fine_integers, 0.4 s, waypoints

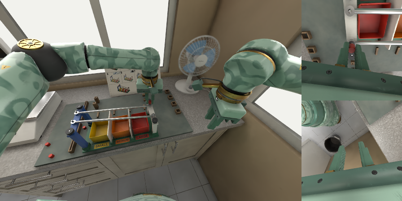R 342 -198 233, 1 0 -100, 99 -14 1, 31. L 492 24 175, 0 0 -100, -1 100 0, 15. Base. Camera 127 4 534, 72 3 -70, 4 -100 0
34172,-19839,23346,23707,20543,57,3116,49222,2358,17524,131,-31401,17,1461,0,0,0

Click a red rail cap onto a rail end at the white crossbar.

34178,-19851,23344,23705,20542,57,3116,49147,2364,16184,134,-31405,19,0,-15,-7,4
